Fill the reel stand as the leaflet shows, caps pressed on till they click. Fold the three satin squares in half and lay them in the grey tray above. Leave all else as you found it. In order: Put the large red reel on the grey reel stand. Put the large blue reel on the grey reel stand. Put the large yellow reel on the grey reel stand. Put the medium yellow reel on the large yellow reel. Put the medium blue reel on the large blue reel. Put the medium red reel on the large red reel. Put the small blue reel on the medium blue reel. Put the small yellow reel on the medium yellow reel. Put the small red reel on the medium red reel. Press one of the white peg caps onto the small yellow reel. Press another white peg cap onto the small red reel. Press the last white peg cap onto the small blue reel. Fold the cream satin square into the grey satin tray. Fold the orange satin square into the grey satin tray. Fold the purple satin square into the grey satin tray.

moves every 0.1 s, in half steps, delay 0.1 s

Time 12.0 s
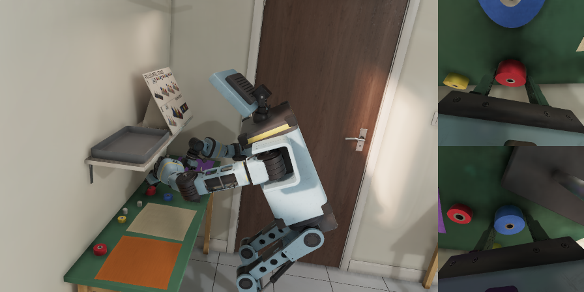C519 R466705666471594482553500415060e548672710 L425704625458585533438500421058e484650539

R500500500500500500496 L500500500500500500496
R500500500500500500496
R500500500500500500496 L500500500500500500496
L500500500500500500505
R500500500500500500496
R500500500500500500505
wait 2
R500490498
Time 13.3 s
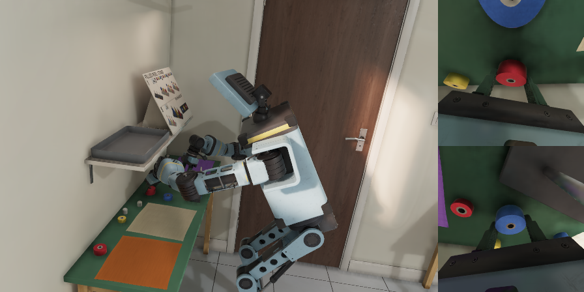C519 R467699665471594482553500415056e547671711 L425704625458585533438500421057e484650539

R511442478500496502500
R514444470500492500500
R517446463500492500500
R520448459500490500500
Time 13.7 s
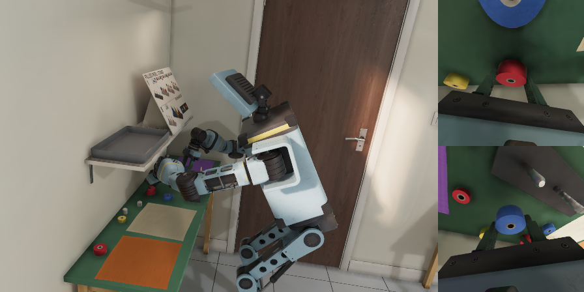C519 R469687660471594481556500417056e543669711 L425704625458585533438500421057e484650539

R520452455500488500500e468470503
R519460451500488500500e466456513
R521470448500490500500e466464505 Le497494496
R521480440500490498500e467474495
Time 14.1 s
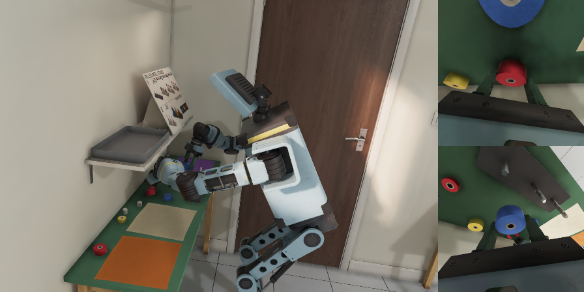C519 R474677650473594479563501422056e536663711 L425704625458585533438500421057e484650539

R521488436500488498500e465482483
R521492434500488500500e464490477
R521494434498490500500e465486479
R519492435498490500500e464488473
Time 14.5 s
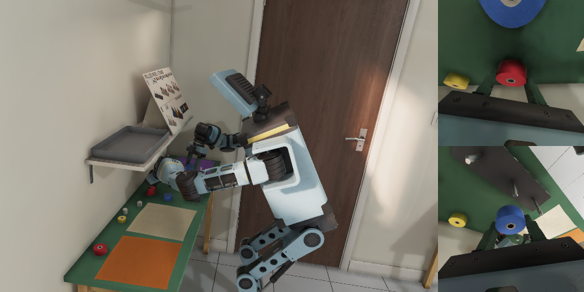C519 R478675636475594477569501427056e528659708 L426704625458585533438500421057e483649539

R519492435500488500500e464496463
R519494439500490500500e465492467
R516496447500492500500e468482476
R512496462500494500500e477486481
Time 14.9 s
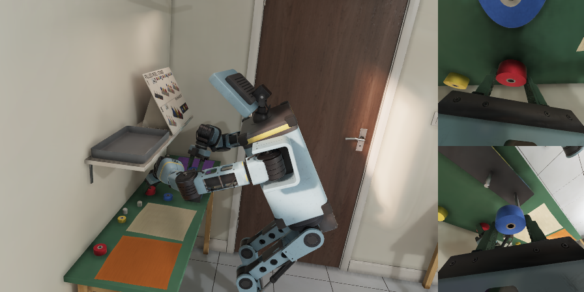C519 R482674622477594475574500433056e520657701 L426704625458585533438500421057e483649539

R508496474500494500500
R504500487
hold
R500500500
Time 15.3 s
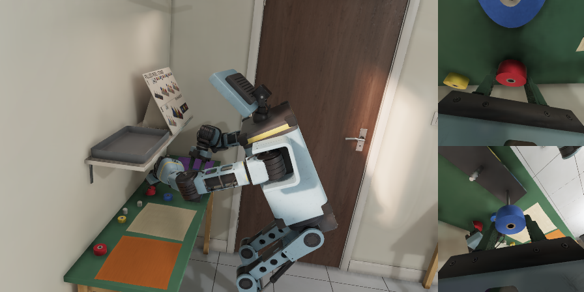C519 R484673617478594474576500435056e516655698 L425704625458585533438500421057e483649539

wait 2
R500504500
R500508502
R502512502
R502512502
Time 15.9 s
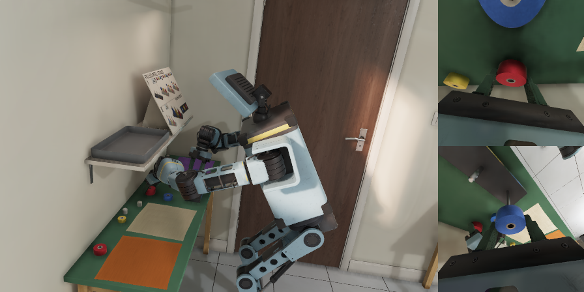C519 R484674618478594474576501435056e517655698 L426704625458585533438500421057e483649539

R502512502
R502510502
R502510502
R500512502
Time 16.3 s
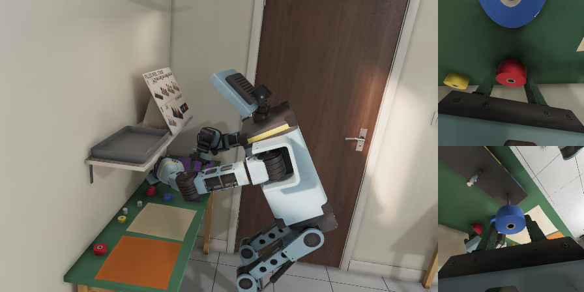C519 R484677618478594474576500435056e518657698 L426704625458585533438500421057e483649539

R500512500
R500512500
R500510500
R500512500
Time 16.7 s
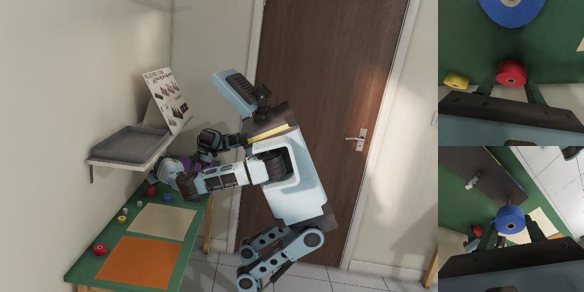C519 R484679618478594475576501435056e519658699 L426704625458585533438500421057e483649539

R500514498
R500514498
R499510496
R499510496
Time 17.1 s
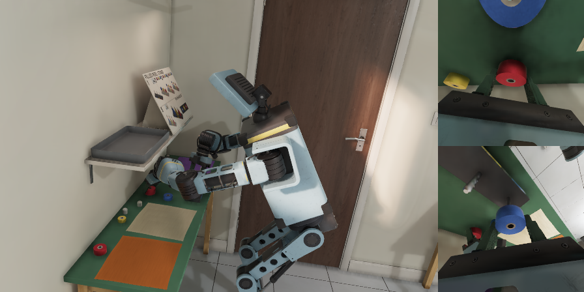C519 R484682618478594475576501435056e520659699 L426704625458585533438500421057e483649539

R499512496
R500496498
hold
hold
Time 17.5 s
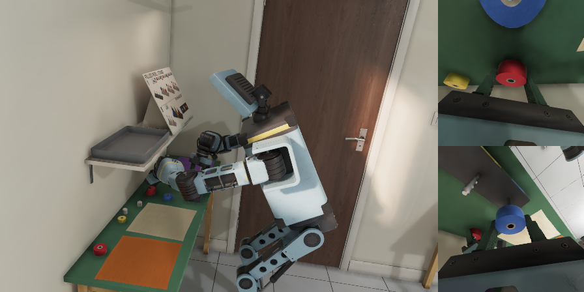C519 R484682618478594475576501435056e521660699 L426704625458585533438500421057e483649539

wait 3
R500502498
R500506498
R498510500
R498512500
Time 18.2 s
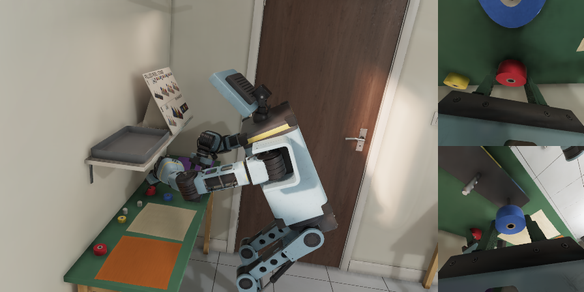C519 R484683618478594475576501435056e521660699 L426704625458585533438500421057e483649539

R500512500
R500512500
R500512500
R500512500
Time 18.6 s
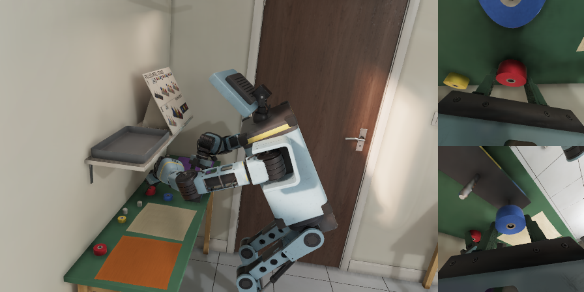C519 R484686618478594474576501435056e522661700 L426704625458585533438500421057e483649539

R500510500
R500510500
R500512500
R500512500
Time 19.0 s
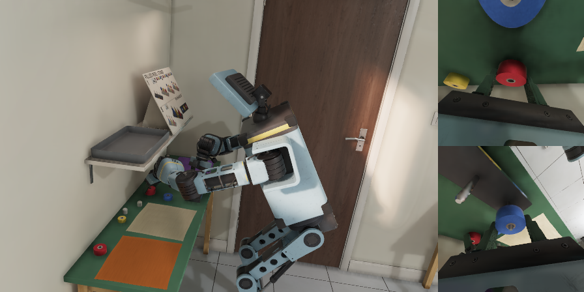C519 R484688618478594474576501435056e523662700 L426704625458585533438500421057e483649539

R500510500
R500510500
R500512500
R500512500
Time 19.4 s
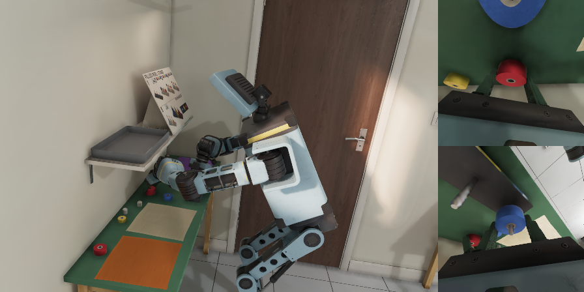C519 R484691619478594474576501435056e524663700 L426704625458585533438500421057e483649539

R500512500
R500512500
R500512500
R498510500
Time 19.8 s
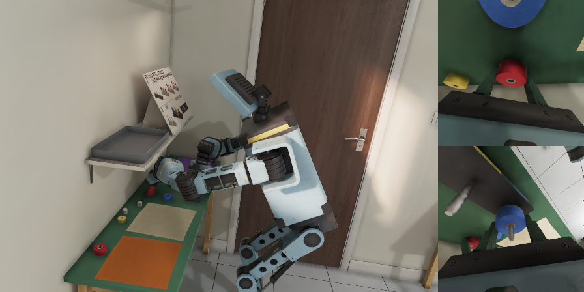C519 R484693618478594474576501435056e525664700 L426704625458585533438500421057e483649539

R498510500
R500510500
R500512500
R500512500
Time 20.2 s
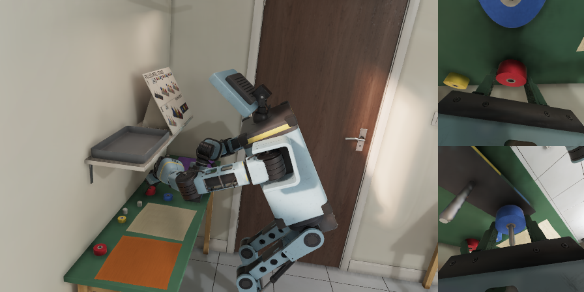C519 R484696619477594474576501435056e526665700 L426704625458585533438500421057e483649539

R500512498
R500512498
R500510500
R498512500
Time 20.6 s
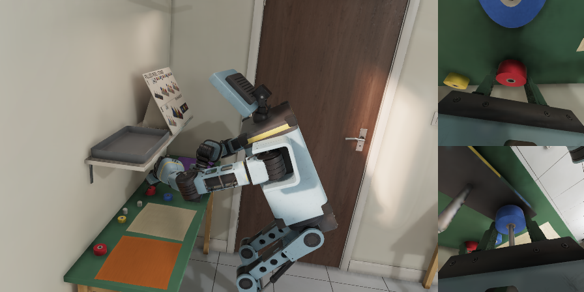C519 R484698619478594474576501435056e527666700 L426704625458585533438500421057e483649539

R498512500
R500510500
R500500500
hold
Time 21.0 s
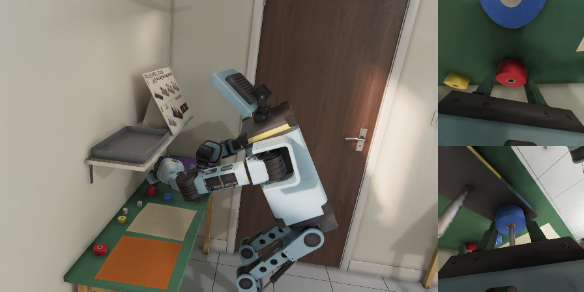C519 R484699619478594474576500435056e528666701 L426704625458585533438500421057e483649539

hold
hold
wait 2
R500500498500500500516
hold
